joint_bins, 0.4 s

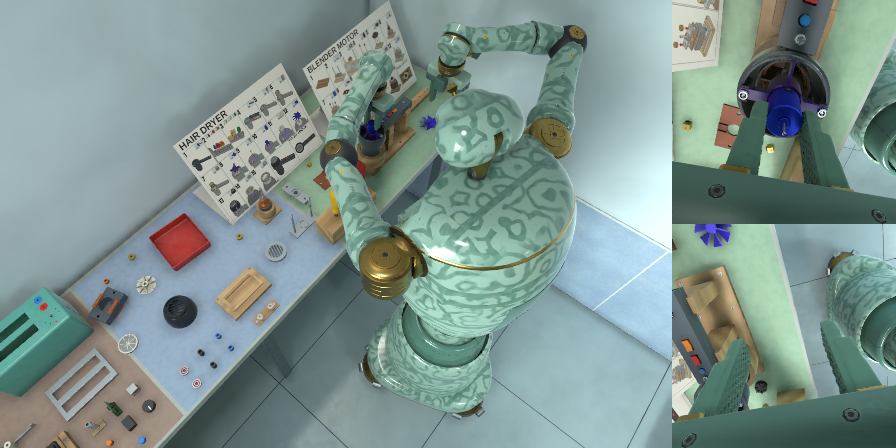R joints 115 65 -93 124 -117 117 -78, 398 -280 1045, 0 0 -100, -99 -14 0, 58. L joints 93 -17 -75 50 117 -123 27, 516 -119 981, 0 1 -100, -98 -18 0, 27. Torso joints 297. Base. Camera -185 541 2029, 41 -29 -86, -63 -77 -4

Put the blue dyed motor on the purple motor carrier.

128 128 128 128 128 128 128 134 126 128 128 127 126 130 126 53 128 128 128 128
